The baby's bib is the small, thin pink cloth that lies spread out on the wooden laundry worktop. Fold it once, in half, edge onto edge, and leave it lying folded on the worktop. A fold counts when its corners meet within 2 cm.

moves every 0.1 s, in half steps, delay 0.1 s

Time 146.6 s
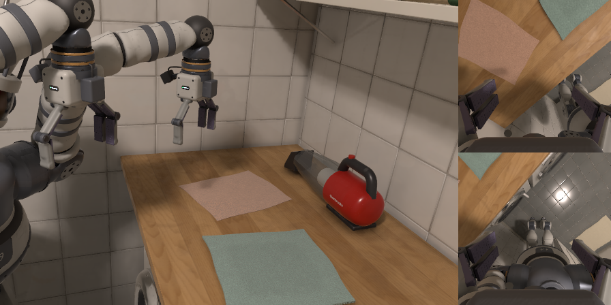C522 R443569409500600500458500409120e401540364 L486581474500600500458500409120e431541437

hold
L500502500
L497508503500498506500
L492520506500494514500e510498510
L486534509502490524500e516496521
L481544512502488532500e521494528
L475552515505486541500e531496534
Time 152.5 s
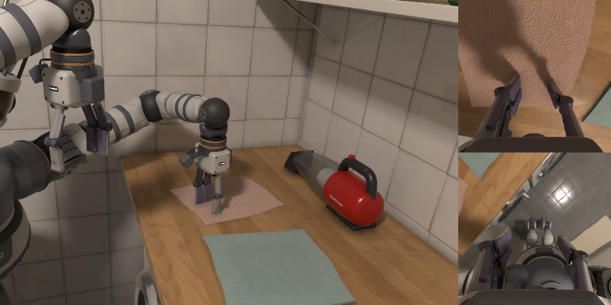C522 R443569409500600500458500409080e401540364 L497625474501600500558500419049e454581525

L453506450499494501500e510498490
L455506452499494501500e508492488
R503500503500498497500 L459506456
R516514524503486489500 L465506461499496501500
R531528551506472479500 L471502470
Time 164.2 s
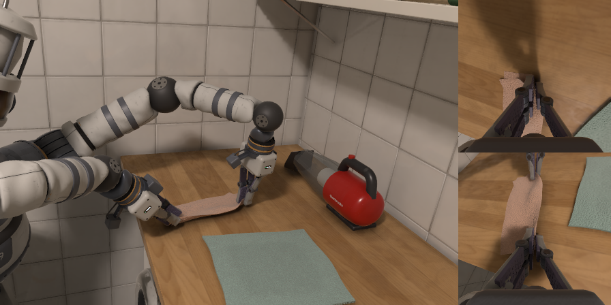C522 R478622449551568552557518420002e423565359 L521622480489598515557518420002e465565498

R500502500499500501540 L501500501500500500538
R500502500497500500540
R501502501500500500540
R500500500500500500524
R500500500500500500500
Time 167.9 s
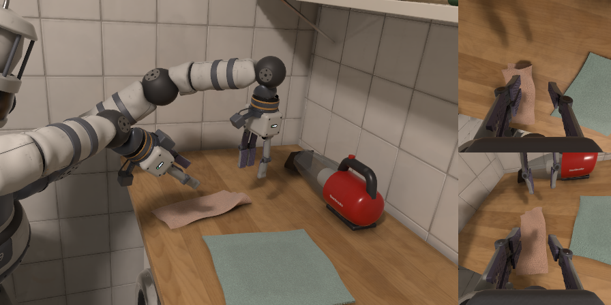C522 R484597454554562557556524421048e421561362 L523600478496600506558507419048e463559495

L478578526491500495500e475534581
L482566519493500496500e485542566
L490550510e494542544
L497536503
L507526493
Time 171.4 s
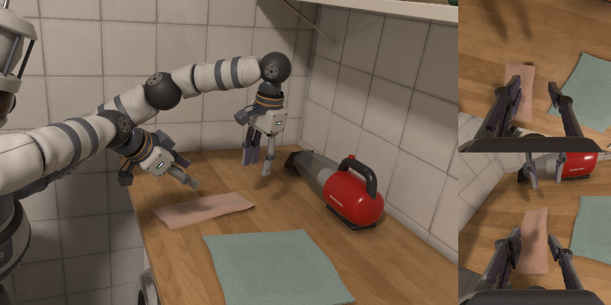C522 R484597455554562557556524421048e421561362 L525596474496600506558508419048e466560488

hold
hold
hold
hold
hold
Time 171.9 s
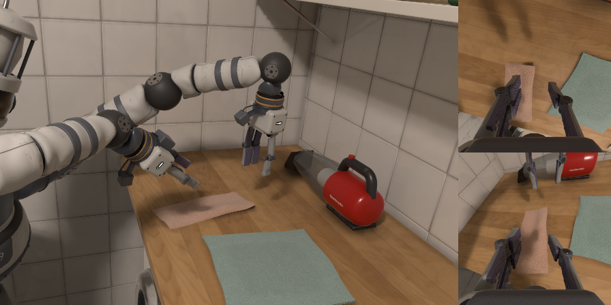C522 R484597455554562557556524421048e421561362 L525596474495600506558508419048e466560487

done
